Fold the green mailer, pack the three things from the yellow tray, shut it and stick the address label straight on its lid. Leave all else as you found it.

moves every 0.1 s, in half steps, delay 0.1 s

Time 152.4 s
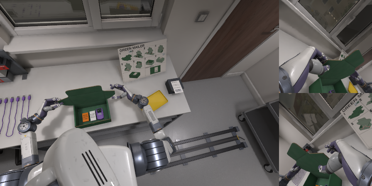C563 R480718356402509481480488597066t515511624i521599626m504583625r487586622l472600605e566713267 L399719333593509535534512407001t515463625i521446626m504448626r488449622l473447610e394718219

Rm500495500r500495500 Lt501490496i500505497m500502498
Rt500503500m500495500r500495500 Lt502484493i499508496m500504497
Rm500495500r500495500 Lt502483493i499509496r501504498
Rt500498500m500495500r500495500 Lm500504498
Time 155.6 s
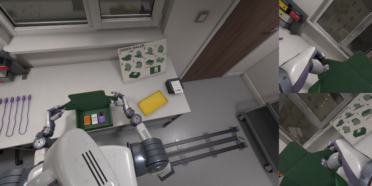C563 R479718344404509525523487596014t516537622i520583626m504549626r488564622l472588610e560715238 L407718324569509571570514430000t515460623i521447625m503448625r487450622l472451610e412714194

R492500496500500500500t501505499i500498499m503490494r500497500l500501500
Ri500498499l500502499
R492500496500498500500t500505499i500498499r500497500
hold
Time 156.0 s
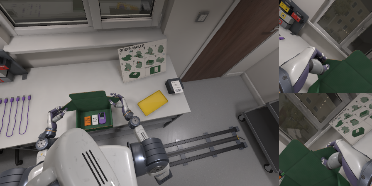C563 R478718343404509527526486596011t517538621i520580626m506549626r488560622l472588610e557715235 L408718323568509572571514431000t515460623i521446626m503448625r487451622l472451610e414714193

R492500494t499503499m498493496r500499500l500502499 L508502499t500491497i500507497m501503499r501503499
R489504487503498501500t500501500i500501500m499498499r500501500l500501500 L517504494502502499500t500498500i500502500m500501500r500501500
R482506477503498503500t500498500i500503500m500501500r500503500l500503499 L527506491504502501500t500502500i500499500m500498500r500498500l500498500e530498494
R471504472t500496500i500505500m501503499r500505500l500505499 L537506492t500503500i500497500m499496500r500496500l500496500e520496491
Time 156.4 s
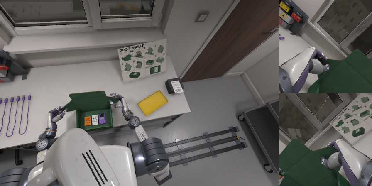C563 R478719342404509526525486596011t517539621i520579625m506550627r488559622l473586610e556715233 L409719322568509572571514431000t515461624i521446626m504448625r487451622l472451610e415714192

R464502474t500492501i500507500m501508499r500510500l499508497 L543504496t500507500i500491500m500490500r500492499l500492500e505494490
R459502480t499485502i500509500m501519499r500514500l500507497 L546500504t500521500i500482499m500483499r500474499l501476500e496496493
R459502486t498485502i500508500m499521500l500503499 L542500507t500517501i500483500m501486500r500478499l501475499e493498498
R463502489t498491502i501506500m499513500l500498501 L535502509t500511500m501488500r501488499l501484499e490502501
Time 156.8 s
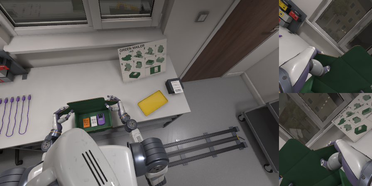C563 R472719337404507526525485596029t517530623i521587625m507560626r488570622l472593608e548716228 L417719322569508572571516431018t515470624i521436626m503437625r487438622l472439610e417713191

R463502491t499496501m499506500l500494502 L533502510500500500500i500494500r500497500l500494499e489502504
R466502494i500501500m498502499l500493502 L531504511l500499500e494504506
R471502495i500499500l500494501 L530504509i500502499l499500500e498504507
R476504491i500498500m498494498r500497499l500494500 L527504506i500506499m500505499r500502500l500501500
